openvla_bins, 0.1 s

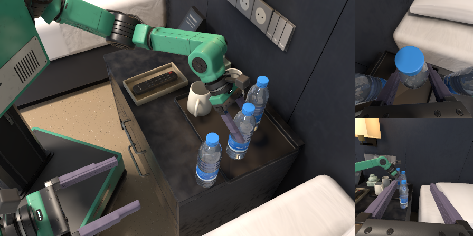R -95 112 498, 85 -34 39, 51 69 -51, 80. L 186 35 799, 52 79 34, -62 62 -49, 55. Camera 789, 0 -62 -79

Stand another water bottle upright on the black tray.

128 128 128 128 128 128 255 128 130 131 128 128 128 142
